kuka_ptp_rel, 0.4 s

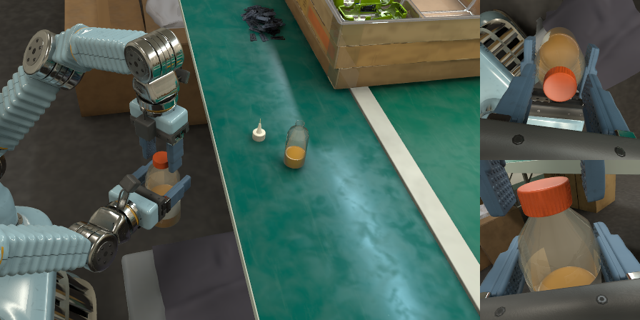R joints -14 7 5 137 140 40 9, 487 15 686, 67 74 -9, 74 -67 0, 71. L joints -10 40 57 61 -44 111 -81, 477 3 750, 0 0 -100, 70 -71 0, 52. Torso joints 140. Camera 450 -718 1435, 17 70 -69, 98 -20 4

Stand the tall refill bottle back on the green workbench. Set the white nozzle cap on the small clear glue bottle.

R: GRIP(57.0)
L: PTP_REL {A1 -4.58, A2 -2.77, A3 -8.20, A4 -5.08, A5 4.14, A6 2.01, A7 31.66}
